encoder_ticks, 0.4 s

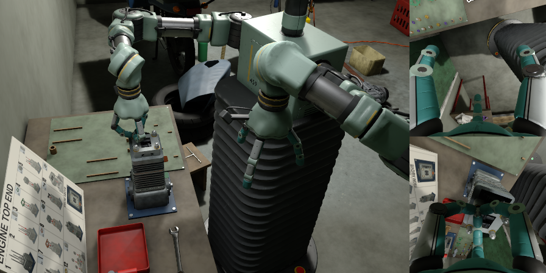R joints 96 25 -89 99 -121 113 64, 492 -85 232, 0 0 -100, -89 47 0, 8, tips 0 -12 132, 10 7 132, -10 6 132. L joints 126 63 -91 123 -109 135 -76, 339 302 386, 0 0 -100, 0 -100 0, 142, tips 0 82 147, 71 -41 147, -71 -41 147. Torso joints 379. Base. Camera 790 778 971, -41 -66 -63, -86 51 3
3140,2335,1037,3172,668,3336,2779,8,0,-12,132,10,7,132,-10,6,132,3479,2760,1017,3444,807,3587,1186,142,0,82,147,71,-41,147,-71,-41,147,379,0,0,2048

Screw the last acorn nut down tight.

3088,2331,1122,3170,572,3441,3396,0,0,-5,128,1,0,125,-1,0,125,3486,2756,1017,3437,808,3594,1180,142,0,82,147,71,-41,147,-71,-41,147,374,0,0,2048
